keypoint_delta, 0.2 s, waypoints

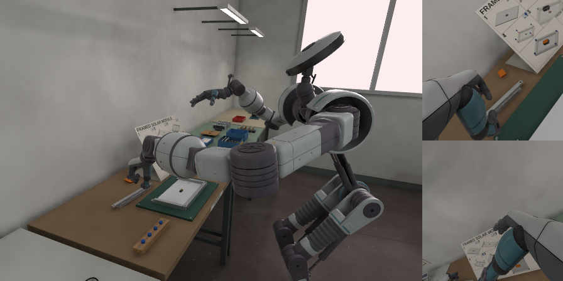R -44 220 1414, -49 43 -76, -81 9 58, 119, tips 21 -14 152, 30 130 154, 6 130 155. L -297 519 942, -11 99 -2, 79 7 -61, 16, tips 24 -33 134, 25 -84 136, 9 -54 93. Camera 1385, 1 30 95, 100 -4 0

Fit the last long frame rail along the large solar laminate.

R500500500500500500500500500 L473505510533496494521504491t500500500i500500500m500500500
